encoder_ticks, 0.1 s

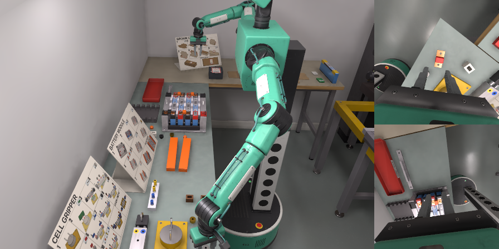R joints 53 103 -61 126 -88 80 116, 358 -504 351, -1 0 -100, -100 0 1, 26. L joints 46 86 -93 54 120 -52 -109, 316 858 108, 1 -1 -100, 92 39 0, 41. Torso joints 865. Base. Camera 373 1484 1056, 2 -84 -55, -100 -3 1
2647,3215,1358,3485,1045,2958,3363,26,2575,3024,986,2664,3418,1462,803,41,865,0,0,2048

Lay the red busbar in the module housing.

2647,3217,1358,3486,1045,2957,3363,26,2619,2990,887,2622,3478,1492,768,41,865,0,0,2048
